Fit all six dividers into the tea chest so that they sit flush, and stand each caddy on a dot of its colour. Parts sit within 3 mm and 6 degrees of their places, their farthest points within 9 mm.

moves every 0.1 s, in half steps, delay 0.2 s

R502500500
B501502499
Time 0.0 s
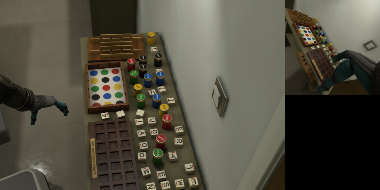C548 R437713414500600500589500546080t513490603i518589604m503590605e352646441

B505508496
B511516492
B517524488
B522532485
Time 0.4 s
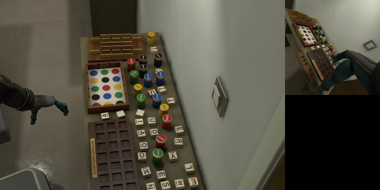C548 R437713416500600500589500545080t513490603i518589604m503590605e352646445

B526539481
B530544478
B534549475
B537553474
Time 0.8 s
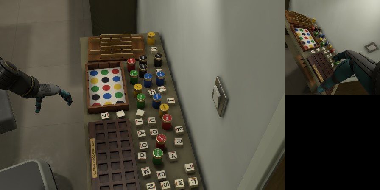C548 R438713428500600500591500541080t513490603i518589604m503590605e354646457

B539556472
B540558471
B540559471
B540558471
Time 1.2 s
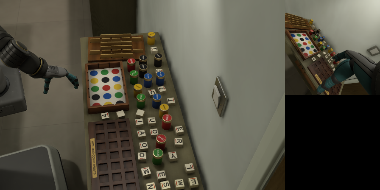C548 R442713450500600500595500532080t513490603i518589604m503590605e362646489

B539556472
B537553473
B534549475
B531544478
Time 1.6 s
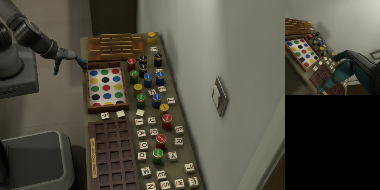C548 R447713468500600500597500525080t513490603i518589604m503590605e368646510

B526539481
B522532484
B517525487
B511517492
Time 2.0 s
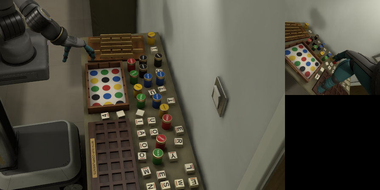C548 R452713485500600500598500519080t513490603i518589604m503590605e378646534

B505509496
hold
hold
hold
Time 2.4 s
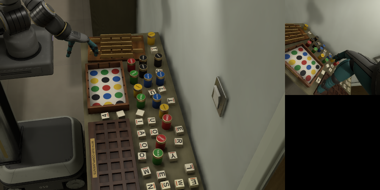C548 R453713488500600500599500517080t513490603i518589604m503590605e381646539

hold
hold
R502504500
R502518500e500518500
R502536500e500536500
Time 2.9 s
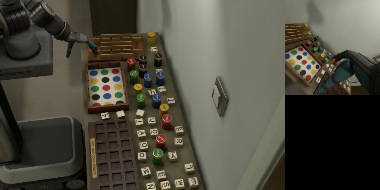C548 R453713488500600500599500517080t513490603i518589604m503590605e380646539

R502552500e500550500
R500560500e502550498
R500556500e500548498
R502552500e500548498
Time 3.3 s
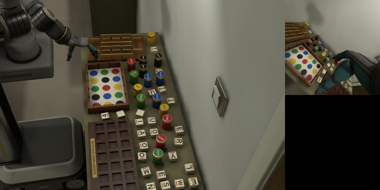C548 R453719488500600500599500517080t513490603i518589604m503590605e381651539

R502546498e500548500
R502544498e500548502
R502534500e498548504
Re498532504
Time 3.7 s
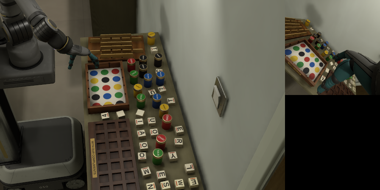C548 R453729488500600500599500517080t513490603i518589604m503590605e381660538

hold
hold
hold
hold
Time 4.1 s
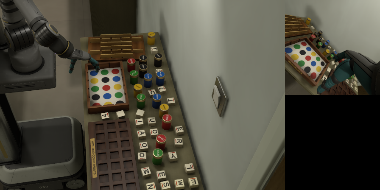C548 R453733488500600500599500517080t513490603i518589604m503590605e380667539

hold
R504502512500490500500t500505501i500495501m500494500
R507506528500480500500t500511501i500489501m500489500
R515510554502470500500t500511501i500488501m500488500
R522514579502462498500t500512500i500489500m500488500
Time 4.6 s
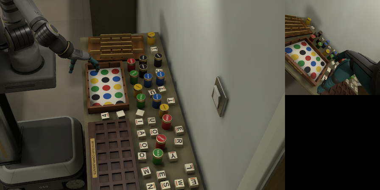C548 R453733488500600500598500519080t513491604i518587605m503588605e380667539

R526520597502458498500t500511500i500489500m500488500
R528526605502458498500t500511500i500490500m500488500
R528532609502458500500t500512500i500489500m500488500
R530536609504458498500t500511500i500488500m500488500
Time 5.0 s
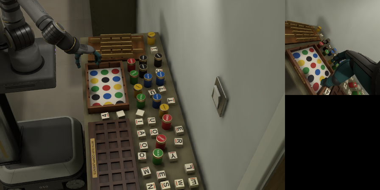C548 R457736501501600501592499540054t513506605i518572606m503573605e380667540

R530542609504456498500t500510500i500487500m500488500
R528548609504456498500t500510500i500493500m500495500
R528552607502456498500t500506500i500494500m500494500
R528558607502458498500t500504500
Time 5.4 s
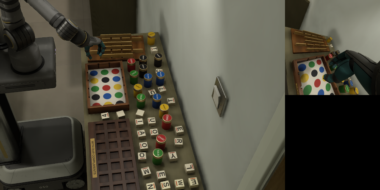C548 R462742522501600502577498563026t513519605i518558606m503557606e381667539

R530560609502458498500t500503499i500495499m500498499
R530560609502458500500t501514496i500490497m500495498
R530556609502458498500t500502500i500500499m500499500
R528552607502458498500i500503501m500500501
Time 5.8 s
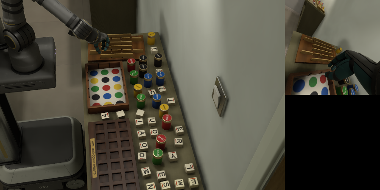C548 R466753542501600504557496582014t513525605i518551606m503552605e389667535

R528546607504458498500
R528540607504456498500m500501500
R530534609502456498500e582538490
R528530607502458498500
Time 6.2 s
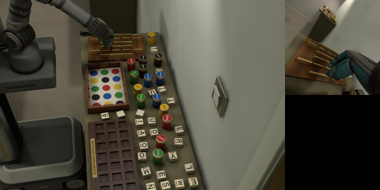C548 R471763562500600505533495594010t513528604i518551605m503551605e403671531

R524524595502460498500
R520518578504464498500
R515512556502472498500
R511508536502484498500
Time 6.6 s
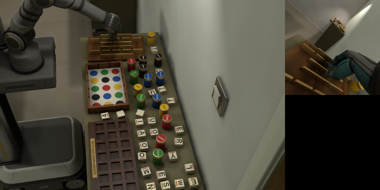C548 R476769582499600506505494600011t513527605i518551606m503552605e418678531

R506504518
hold
R500498500500500500500
hold
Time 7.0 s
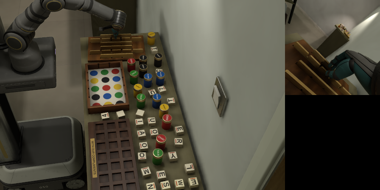C548 R478771590499600507492493599011t513527605i518551606m503552605e425683533

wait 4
R502498498
hold
hold
hold
R500516498
R500530498
R502536496
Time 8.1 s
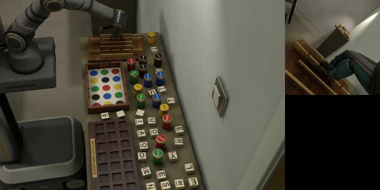C548 R478770590499600507492493599011t513527605i518551606m503552605e425683533

R502530498t500503500i500496500m500497500
R500520498t500505500i500494500m500495500
R500510500t500505500i500493499
Rt500505500i500493499m500495500
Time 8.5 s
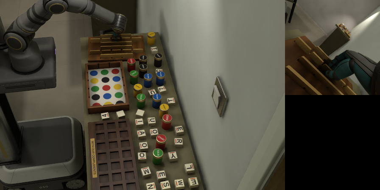C548 R479776590499600507492493599010t513528605i518551606m503551605e427685532

Rt500505500i500497500m500495500
R500500498t500501500m500497500
Rt500506498i499496498m500500499
Rt501508496i499494497m500499498
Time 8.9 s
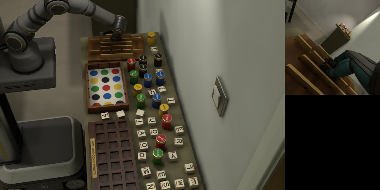C548 R478777590499600507492493599001t513532605i518545606m503546606e428686532

Rt501508497
R500490498
R500476498
R500454498500502498500
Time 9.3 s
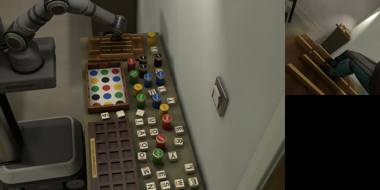C548 R478778590499600507492493599000t513533604i518545606m503546605e428686532

R500436492500506498500
R501426478500516500500
R499430460500528502500
R499450442500538502500
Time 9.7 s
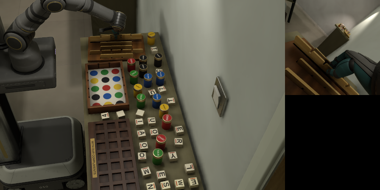C548 R479771589500600507494493600000t513532604i518545605m503546605e424682532

R498470430500542500500
R498488422500542500500
R498496420500542502500
R498500420498542502500
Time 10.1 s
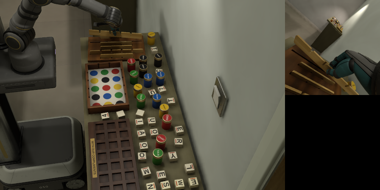C548 R478760580501600507515493599000t513532604i518545605m503546605e413675531

R500500420498542502500
R500500422498540500500
R500500422500540500500
R498500420500542500500
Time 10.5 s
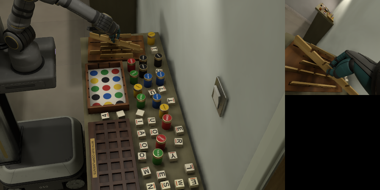C548 R478760564502600506544494590000t513533604i518545605m503546605e403671530

R498500420498542502500
R500500420498542502500
R500500422498542502500
R500500420500542500500
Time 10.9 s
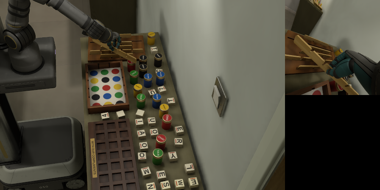C548 R478760549503600505566494575000t513533604i518545605m503546605e398669531

R498498422500542500500
R498500420498542500500
R500500422498542502500
R500506422498542502500
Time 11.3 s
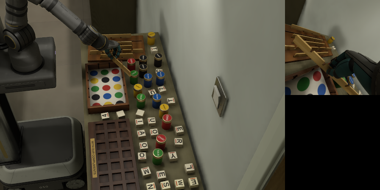C548 R478760534504600504584494554000t513533604i518545605m503546605e394668531

R500510424500540500500
R500518430500538500500
R499524440498534500500
R499522458498524502500
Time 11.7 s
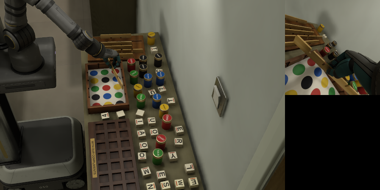C548 R478761522504600502594495533000t513533604i518545605m503546605e394668530

R501516472
R500508486500504500500
hold
hold
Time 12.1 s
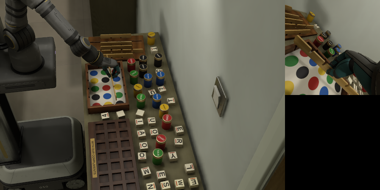C548 R477765512504600501598496517000t513533604i518545605m503546605e396669528

hold
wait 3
R502500502
hold
hold
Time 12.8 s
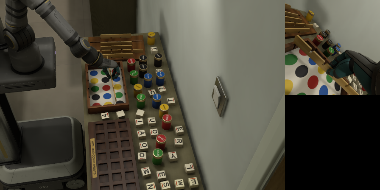C548 R477765512505600501598495517000t513533604i518545605m503546605e396669528

hold
R502504500500506504500
R502508500500510506500
R502512500500510506500
R502514500498506504500
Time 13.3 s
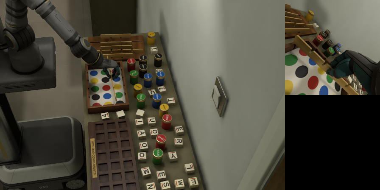C548 R478766512503600501599497515000t513533604i518545605m503546605e396669528

R502514500
R502514500500502500500
R500514498
R500514500
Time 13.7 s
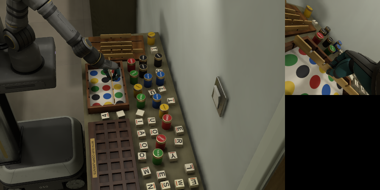C548 R478768512501600500599499512000t513533604i518545605m503546605e397669527

R500510500
hold
hold
hold
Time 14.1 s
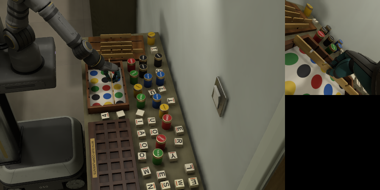C548 R478770512501600500599499511000t513533604i518545605m503546605e399670526

R500508500498500500500
R500518500
R500524500
R500524500
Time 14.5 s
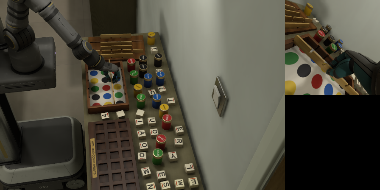C548 R478771512501600500599499511000t513533604i518545605m503546605e399670526

R500522500
R502518500t500505499i500496499
R502512500t500502500i500499500m500499500
Rt500499500i500501500m500501500
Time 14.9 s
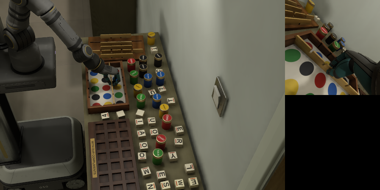C548 R477776512501600499599499511000t513532604i518545605m503546605e401671523

Ri500501500m500502500
Rt500498500i500502500m500502500
R502492500t500498500i500503500m500503500
R502480500498498500500t500496500i500504500m500503500
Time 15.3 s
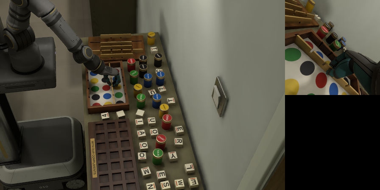C548 R478777512501600499599499511003t512531605i518546606m503547605e402672522

R502464504498494500500i500504500m500503500
R500458510500488500500
R501466522502474500500
R501482536502464500500
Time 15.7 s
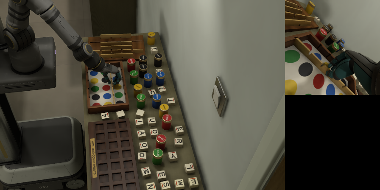C548 R478773513502600499599499513010t512527605i518550606m503551605e400671524

R503492548502456500500
R505498556502454500500
R505500560502454500500
R505500560502454498500
